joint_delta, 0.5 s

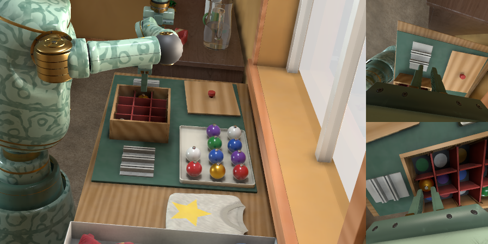R joints 106 1 -102 94 -115 93 81, 426 63 862, 0 0 -100, -28 -96 0, 20. L joints 120 48 -105 104 -111 104 -85, 510 239 958, 0 0 -100, 96 -28 0, 20. Torso joints 240. Base. Camera -31 -1631 1768, 29 81 -51, 95 -29 9

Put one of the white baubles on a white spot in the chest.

R535650492600512501444504 B500500500
